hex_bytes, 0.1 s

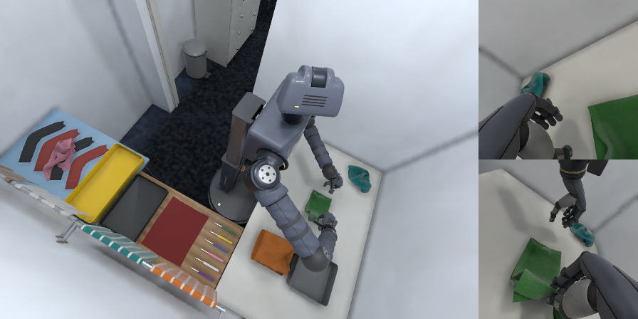R 607 1192 141, 4 100 5, 65 -7 76, 1, tips 18 35 125, 22 53 126, 4 50 127, -13 47 122, -28 49 110. L 698 1193 339, 0 100 0, -100 0 10, 40, tips 15 -19 124, 21 -75 125, 4 -74 125, -12 -75 122, -28 -77 109. Base. Camera 2085, 11 92 38, 99 -12 0

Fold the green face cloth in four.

7FE80E7A98248018AEFFF80080080080080080080080080080080080080080080080080080080080080093E800800800800800800800800800800800800800800800800800800
